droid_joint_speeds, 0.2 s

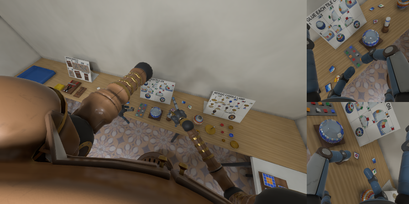R joints -84 -25 45 111 3 -46 108, 591 -30 274, 65 36 -67, 49 -87 1, 56, tips 0 -38 179, 144 0 159, 0 37 179, -144 0 159. L joints -7 76 142 120 -33 -104 -47, 483 368 329, 64 -38 -67, -15 -92 37, 29, tips 0 25 163, 144 0 159, 0 -24 163, -144 0 160. Torso joints 728. Base. Head 18 57. Camera 103 22 1159, 51 17 -84, 31 -95 0

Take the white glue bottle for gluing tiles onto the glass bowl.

[-0.01, 0.00, 0.01, 0.02, 0.01, -0.02, -0.01, 0.72, 0.000, 0.000, 0.000, 0.000, 0.000, 0.000, 0.000, 0.000, 0.000, 0.000, 0.000, 0.000, 0.00, 0.02, -0.01, 0.02, -0.01, 0.00, 0.00, 0.85, 0.000, 0.000, 0.000, 0.000, 0.000, 0.000, 0.000, 0.000, 0.000, 0.000, 0.000, 0.000, -0.026, 0.000, 0.000, 0.00, 0.00, 0.00]
